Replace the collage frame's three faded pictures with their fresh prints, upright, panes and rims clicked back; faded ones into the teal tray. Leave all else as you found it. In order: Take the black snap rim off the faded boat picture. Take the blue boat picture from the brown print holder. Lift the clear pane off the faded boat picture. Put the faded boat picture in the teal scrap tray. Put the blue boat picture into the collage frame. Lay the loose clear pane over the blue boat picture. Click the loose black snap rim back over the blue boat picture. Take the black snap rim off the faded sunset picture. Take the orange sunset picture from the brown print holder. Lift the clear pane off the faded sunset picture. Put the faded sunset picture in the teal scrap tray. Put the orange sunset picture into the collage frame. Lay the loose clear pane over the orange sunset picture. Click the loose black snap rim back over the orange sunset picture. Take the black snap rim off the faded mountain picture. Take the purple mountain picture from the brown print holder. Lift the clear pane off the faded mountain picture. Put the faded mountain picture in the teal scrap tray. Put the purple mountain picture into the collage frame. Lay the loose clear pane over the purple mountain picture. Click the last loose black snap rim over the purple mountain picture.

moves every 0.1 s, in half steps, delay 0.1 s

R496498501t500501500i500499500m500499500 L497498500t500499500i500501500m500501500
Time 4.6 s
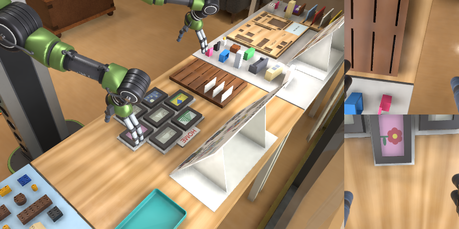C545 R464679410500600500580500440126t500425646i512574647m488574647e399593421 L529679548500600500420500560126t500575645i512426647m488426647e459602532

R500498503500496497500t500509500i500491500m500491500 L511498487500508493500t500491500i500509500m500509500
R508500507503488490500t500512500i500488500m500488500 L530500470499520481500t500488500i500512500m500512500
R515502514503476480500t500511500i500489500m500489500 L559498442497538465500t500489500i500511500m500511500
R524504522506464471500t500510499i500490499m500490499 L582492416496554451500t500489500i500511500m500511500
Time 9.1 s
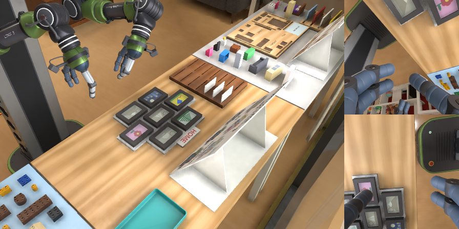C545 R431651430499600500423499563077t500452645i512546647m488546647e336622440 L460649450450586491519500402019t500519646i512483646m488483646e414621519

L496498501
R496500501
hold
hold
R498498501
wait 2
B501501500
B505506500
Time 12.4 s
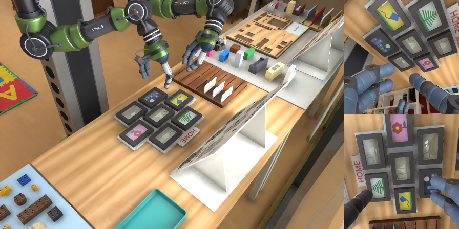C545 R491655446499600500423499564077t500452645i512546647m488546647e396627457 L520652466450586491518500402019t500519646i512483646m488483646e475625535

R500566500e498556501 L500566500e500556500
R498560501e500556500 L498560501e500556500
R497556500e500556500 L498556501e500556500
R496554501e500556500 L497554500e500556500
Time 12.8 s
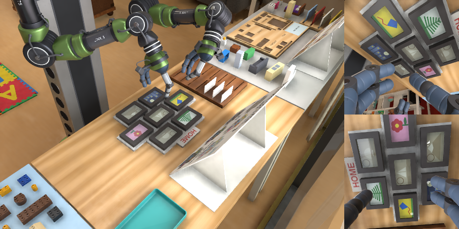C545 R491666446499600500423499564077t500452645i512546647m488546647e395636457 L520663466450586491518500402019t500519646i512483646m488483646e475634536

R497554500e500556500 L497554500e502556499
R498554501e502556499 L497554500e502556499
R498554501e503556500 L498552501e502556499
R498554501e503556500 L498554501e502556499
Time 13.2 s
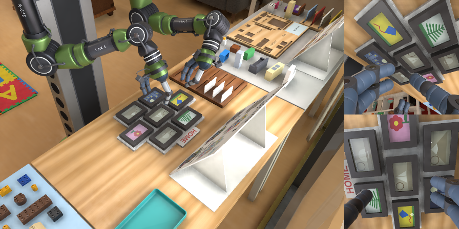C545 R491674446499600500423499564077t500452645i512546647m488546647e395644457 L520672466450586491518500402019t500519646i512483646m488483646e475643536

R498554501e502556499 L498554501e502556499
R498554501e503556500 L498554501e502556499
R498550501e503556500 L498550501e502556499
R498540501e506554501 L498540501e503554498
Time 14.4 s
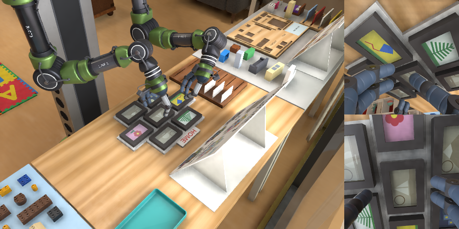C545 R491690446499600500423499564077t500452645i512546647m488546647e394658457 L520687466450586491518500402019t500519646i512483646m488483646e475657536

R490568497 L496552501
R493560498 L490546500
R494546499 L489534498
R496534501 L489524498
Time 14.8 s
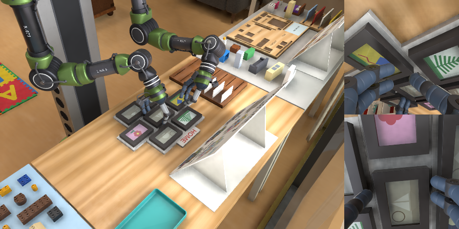C545 R489699446499600500424499565074t500455645i512546647m488546647e391658457 L519695466450586492517500401019t500519646i512483646m488483646e474657536

R496526501t500496501
Rt500495501
Ri500502500m500502500 L496508498
Rt500494501 L496508498500500500500
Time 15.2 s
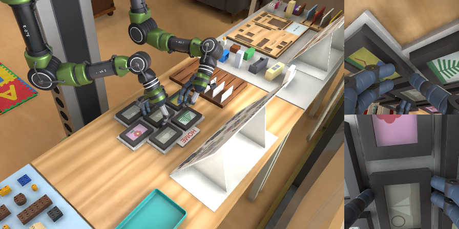C545 R490700446500600500424500565072t500456645i512545646m488545646e391658457 L519696466451587492517500401019t500519646i512483645m488483646e473657537

Rt500493501i500503501 Li500499502
Ri500503501m500503501
Rt500505500i500495501m500495501
Rt500524496i500481499m500481499 Li500499503
Rt500539488i500469494m500469494
Rt500544485i500465493m500465493
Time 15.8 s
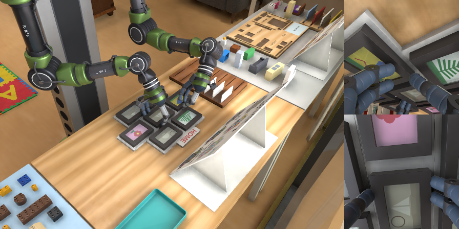C545 R490700446500600501424499565070t500457645i512544646m488544646e392658457 L519696466451587492517500401019t500519646i512483646m488483646e473657537

R496520501
Rt500542486i500465493
R494518502
R494510502
R494500502
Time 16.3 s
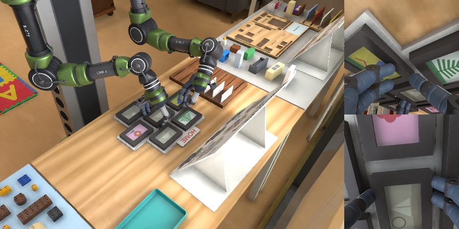C545 R490701446499600501424499565069t500458644i512544646m488544646e392658457 L519696465451587492517500401019t500519646i512483646m488483646e473657536

R496496501
R496492501 Li500499502
R496488501
R496482501
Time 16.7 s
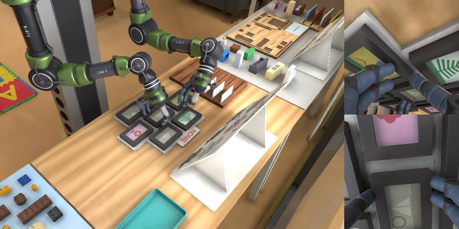C545 R490700446499600501424499565069t500458644i512544646m488544646e392658457 L519696465451587492517501401019t500519646i512482647m488483646e473657536

R497476502
R497472502
R496464501
R497460500
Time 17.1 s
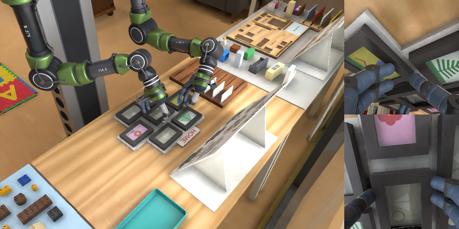C545 R489696446499600500424499565069t500458644i512544646m488544646e392658457 L519696465451587492517501401019t500519646i512482647m488483646e473657536

R500468500
hold
hold
hold
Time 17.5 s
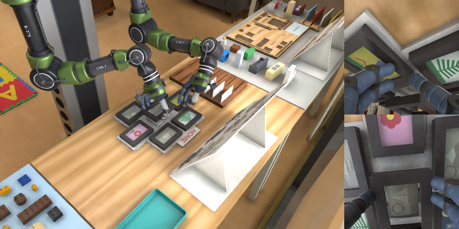C545 R489692446499600500424499565069t500458644i512544646m488544646e393658457 L519696465451587492517501401019t500519646i512482647m488483646e473657536

hold
R490496490500502500500 L496498501
R478494477500506500500 L496484501
R459492455500514500500 L496460501
R442488439500520500500 L498438504498498501500
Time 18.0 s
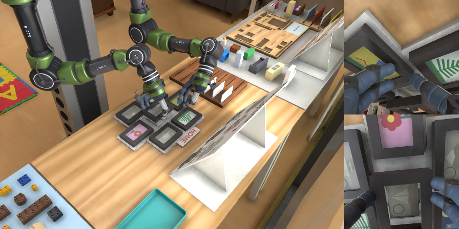C545 R488692444499600501425499566069t500458644i512544646m488544646e391658457 L519695465451587492517501401019t500519646i512482648m488483646e473657537

R423484417500526500500 L516424525498488501500i500501499
R410484403500530500500 L537426550498476501500i500501498
R404486394500532500500 L559444576498464504500
R403490393500534500500 L571466592496454505500
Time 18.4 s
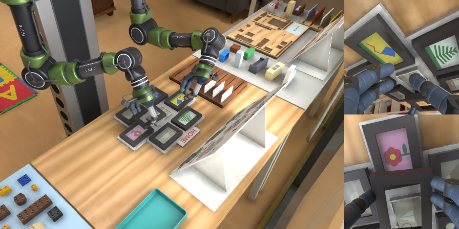C545 R476690430499600501435498576069t500458644i512544646m488544646e383657460 L522684469451586487524500403019t500519646i512483647m488483646e473657538

R405494396500532500500 L576484603498450507500
R410498400500532500500 L579494606496448505500
R415504406498530501500 L580498607496448505500
R423508413498528501500 L579502606496448505500
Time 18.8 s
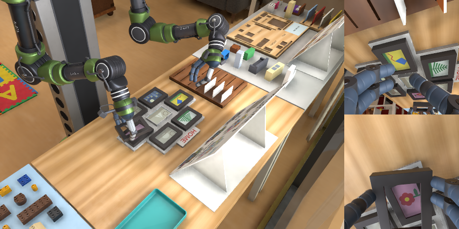C545 R462689414500600503449498586069t500458644i512544646m488544646e379656465 L534681485454584472549499413019t500519646i512483646m488483646e472658542

R429514421498524501500 L574504599499452506500
R435518429498522501500 L567504590499456506500
R446528441497518500500 L553502571500466503500
R454536452498514501500 L538502551500474503500
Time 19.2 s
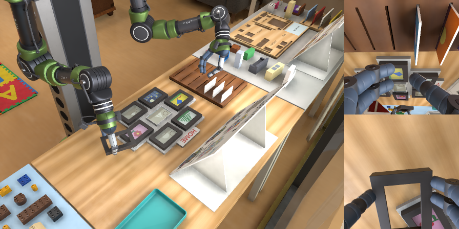C545 R451691401500600503461498592069t500458644i512544646m488544646e380656470 L546681500460582460570499429019t500519646i512483646m488483646e473657544

R471544467498510501500 L520500530
R481546482
R491544492
R495540496
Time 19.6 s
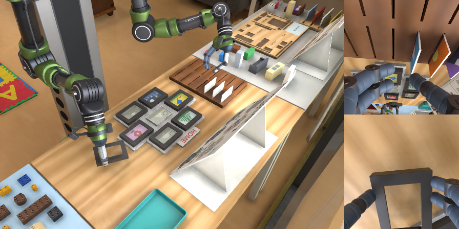C545 R447697396500600502466498594069t500458644i512544646m488544646e380656471 L549681505462582456576500435019t500519646i512483646m488483646e473657544

R497530500
R498522501
R498512501499500498500
hold
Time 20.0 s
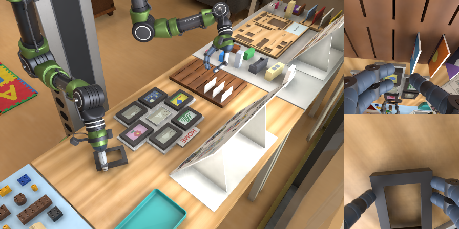C545 R447702396500600502466498594069t500458644i512544646m488544646e380656472 L549681505463582456576500435019t500519646i512483646m488483646e473657544

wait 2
Rt500532492i500473496m500473496
Rt500511499i500491500m500491500
Rt500499500i500501500m500501500
Rt500498500i500502500m500502500
Rt500497500i500503500m500503500
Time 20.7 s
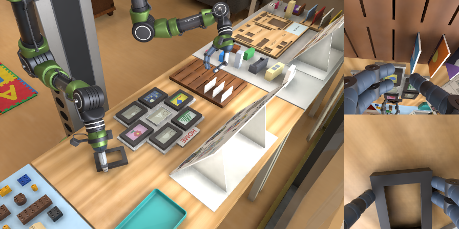C545 R447703396500600502466498594074t500456645i512547646m488547646e379656472 L549681505463582456576500435019t500519646i512483646m488483646e473657544

Rt500497500i500503500m500503500
hold
Rt500496500i500501500m500501500
Rt500498500i500499500m500499500 L502500499
R498494501t500498501 L508508491
R498488501 L517518482499500498500
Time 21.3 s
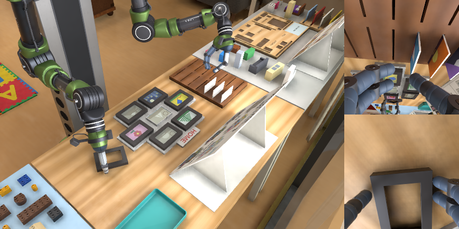C545 R447703396500600502467499594080t500451645i512548646m488548647e379656472 L550682505463582456576500435019t500519646i512483646m488483646e474657544

R498480501t500500501 L520536477
R498470501 L520550477500500497500
R501454504 L515556484
R508440511500496500500 L508552491
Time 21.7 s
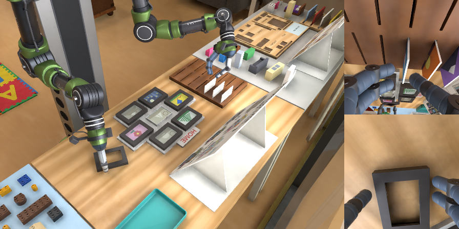C545 R447699396500600501466499594080t500451646i512548646m488548647e380656472 L553688501463582456576500435019t500519646i512483646m488483646e476657544

R531440539500490500500 L503542498
R557448567500480500500 L499530498
R579464593500474500500 L498518501
R592476606500470500500
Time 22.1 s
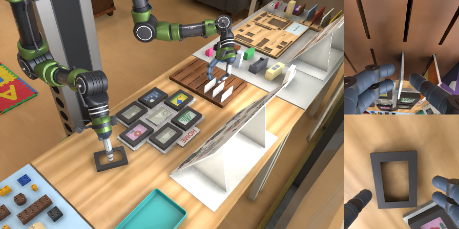C545 R454690404500600501459499591080t500451646i512548646m488548647e379656468 L554694501463582456576499435019t500519646i512483646m488483646e475657543

R596486613500468500500 L498502501
R599494616502468499500
R598500619503466500500
R600504618503466500500
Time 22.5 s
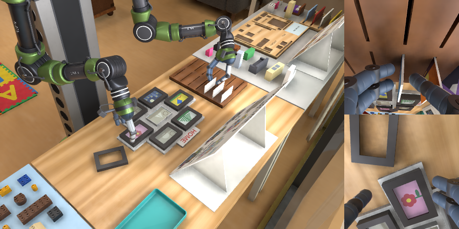C545 R469689422499600500444499583080t500451646i512548646m488548647e381657462 L554695501463582456576499435019t500519646i512483646m488483646e475657543

R599510616502466499500
R596512613502468499500
R586514603502472499500
R574514589502476499500
